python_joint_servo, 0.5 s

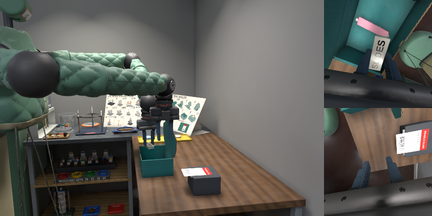R joints 84 48 -93 103 84 -84 -44, 782 -231 224, 0 0 -100, 99 16 0, 36. L joints 93 30 -116 107 84 -66 11, 699 42 122, 0 0 -100, -92 -38 0, 29. Torso joints 767. Base. Camera 790 -1262 503, -2 99 -15, 100 1 -2
right.servo_j([1.471, 0.836, -1.618, 1.798, 1.474, -1.462, -0.761])
right.gripper.move(0.036)
left.servo_j([1.615, 0.518, -2.016, 1.870, 1.472, -1.153, 0.189])
left.gripper.move(0.029)
torso.move(0.767)
base.move(0.000, 0.000, 0.000)

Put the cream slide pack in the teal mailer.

right.servo_j([1.473, 0.834, -1.618, 1.801, 1.475, -1.465, -0.757])
left.servo_j([1.592, 0.362, -1.983, 1.756, 1.498, -1.163, 0.007])
left.gripper.move(0.027)
torso.move(0.765)
base.move(0.000, 0.000, 0.001)
